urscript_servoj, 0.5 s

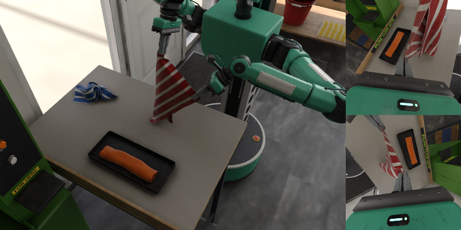R joints 140 28 -102 95 -64 88 -23, 548 -87 1251, 37 4 -93, 93 -5 37, 3. L joints 104 48 -81 123 -97 59 9, 550 72 1106, 51 -55 -66, -86 -40 -32, 2. Torso joints 538. Base. Camera 1279 500 1941, -54 -39 -75, -59 81 0
servoj([2.4468, 0.4909, -1.7799, 1.6620, -1.1235, 1.5329, -0.3973]) # right
rq_move(248) # right
servoj([1.8201, 0.8424, -1.4171, 2.1467, -1.6975, 1.0278, 0.1608]) # left
rq_move(250) # left
set_torso([0.538])
set_base([0.000, 0.000, 0.0000])

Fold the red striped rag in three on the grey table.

servoj([2.3987, 0.4592, -1.7305, 1.6362, -1.1707, 1.5517, -0.7129]) # right
rq_move(243) # right
servoj([1.8928, 0.8599, -1.4069, 2.1032, -1.5981, 1.1706, 0.0413]) # left
rq_move(255) # left
set_base([0.000, 0.000, 0.0001])
